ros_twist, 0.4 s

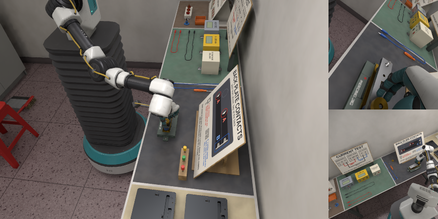R 488 -437 90, 0 1 -100, 11 99 0, 32, tips 15 24 124, 24 70 125, 6 70 125, -10 40 66, -22 39 60. Base. Camera 624 -1134 877, -14 69 -71, 99 15 -5

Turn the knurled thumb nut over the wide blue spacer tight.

twist: {linear: {x: -0.003, y: -0.001, z: 0.003}, angular: {x: 0.01, y: 0.00, z: -0.06}}
gripper: {position: 0.026}
thumb: {thumb_x: 0.002, thumb_y: 0.011, thumb_z: 0.001}
index: {index_x: 0.000, index_y: -0.009, index_z: 0.000}
middle: {middle_x: 0.000, middle_y: -0.013, middle_z: 0.000}
ring: {ring_x: 0.000, ring_y: 0.000, ring_z: 0.000}
little: {little_x: 0.000, little_y: 0.000, little_z: 0.000}
cmd_vel: {linear: {x: 0.000, y: 0.000}, angular: {z: 0.000}}
